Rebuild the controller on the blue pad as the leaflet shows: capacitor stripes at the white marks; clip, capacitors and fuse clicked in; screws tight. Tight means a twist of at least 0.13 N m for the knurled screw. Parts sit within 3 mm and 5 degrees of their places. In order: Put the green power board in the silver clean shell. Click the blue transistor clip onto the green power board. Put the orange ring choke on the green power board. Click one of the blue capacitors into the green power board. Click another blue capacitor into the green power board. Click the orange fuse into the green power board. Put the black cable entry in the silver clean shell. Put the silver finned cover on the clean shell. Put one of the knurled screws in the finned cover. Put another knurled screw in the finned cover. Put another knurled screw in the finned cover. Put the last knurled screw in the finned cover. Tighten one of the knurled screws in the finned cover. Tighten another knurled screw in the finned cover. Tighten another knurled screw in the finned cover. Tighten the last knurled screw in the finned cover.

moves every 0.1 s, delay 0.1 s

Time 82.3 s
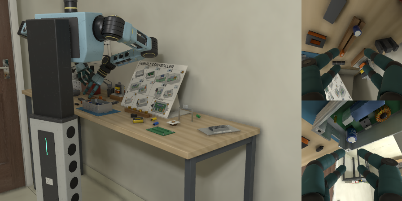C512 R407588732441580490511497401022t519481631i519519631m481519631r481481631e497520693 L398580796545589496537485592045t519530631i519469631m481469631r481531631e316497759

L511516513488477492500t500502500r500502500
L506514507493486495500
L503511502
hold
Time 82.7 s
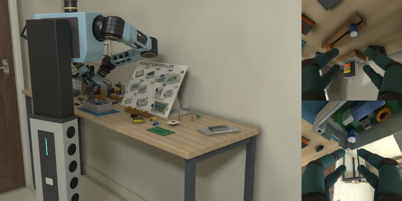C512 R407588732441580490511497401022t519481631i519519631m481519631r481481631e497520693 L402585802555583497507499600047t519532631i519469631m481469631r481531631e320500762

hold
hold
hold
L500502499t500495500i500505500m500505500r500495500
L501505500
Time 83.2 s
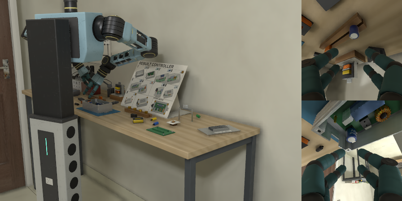C512 R407588732441580490511497401022t519481631i519519631m481519631r481481631e497520693 L403586802556583498504500600048t519532631i519468631m481468631r481532631e321501762

L501510501500499500500i500505500m500505500
L501515502500498500500t500496500i500505500m500505500r500495500
L501518501t500492498i500512497m500512497r500488497
L500519501t500498500i500503500m500503500r500497500
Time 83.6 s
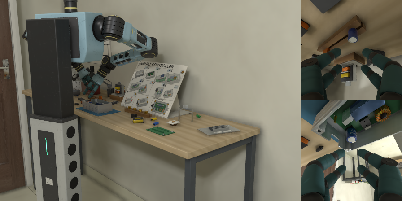C512 R407588732441580490511497401022t519481631i519519631m481519631r481481631e497520693 L403590803556583498503500600036t519526631i519474631m481474631r481526631e322503762

L501517500t500491498i500515496m500515496r500486496
L500515499t500502501i500497501m500497501r500503501
L500511498r500504501
L500507498
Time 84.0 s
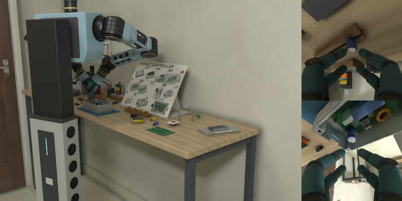C512 R407588732441580490511497401022t519481631i519519631m481519631r481481631e497520693 L403596804556583498503500600021t519520630i519483629m481483629r481517629e325506763

hold
L500501499
hold
hold
R507495495499502499500 Lt500496500i500504500m500504500r500496500
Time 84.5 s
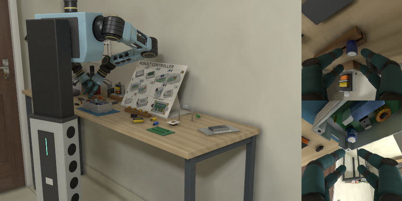C512 R407588732441580490511497401022t519481631i519519631m481519631r481481631e497520693 L403598804556583499503500600032t519524631i519476631m481476631r481524631e325507763

R516489491498504497500
R530478483496508494500 Lt500495500i500504500m500504500r500496500
R543470477494511492500 Lt500496500i500504500m500504500r500496500
R553463471493513490500e541462470 Lt500496500i500504500m500504500r500496500
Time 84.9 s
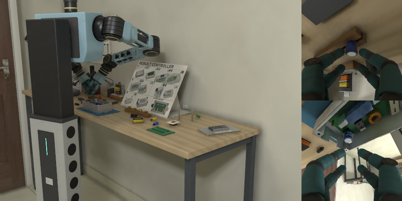C512 R411585730443582491507494400022t519481631i519519631m481519631r481481631e501517691 L403598804556583498503500600025t519520631i519479631m481479631r481521631e325507763

R559461468492514489500e541459463 Lt500496500i500504500m500504500r500496500
R563466465492516488500 Lt500495500i500504500m500504500r500496500
R565473464492517487500 Lt500501500i500499500m500504500r500496500
R568483463492518487500 Lm500504501r500496501
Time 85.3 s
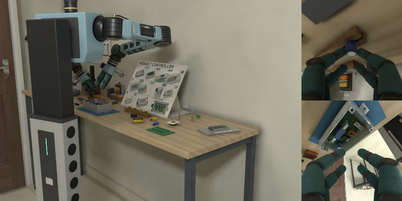C512 R430573720452587494489487401022t519481631i519519631m481519631r481481631e515505679 L403598804556583499503500600019t519517631i519482631m481484631r481516631e325507763

R570491462492518487500 Lm500504501r500496501
R572497461492519487500e519485433 L500497499m500505500r500496500
R572499461493520487500e513488430 L500495499m500506500r500494500
R572500461494520487500e506492427 L500490499m500506500r500494500
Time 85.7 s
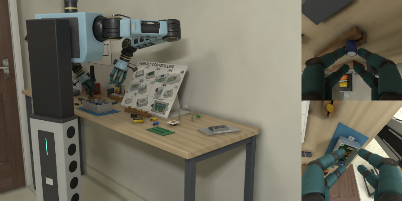C512 R453569708464593496466483408022t519481631i519519631m481519631r481481631e524498657 L403598804556583498503500600022t519518631i519481631m481488631r481512631e325507763

R572499461495520487500 L500485498m500505500r500495500
R572499461495521486500 L502476494501503501500t500495498i500508497m500508496r500492496
R572498461496521486500 L505470487502507503500t500482493i500527488m500524485r500476485
R572496461497521486500 L511469472503515506500t500496501i500504501m500502500r500497500
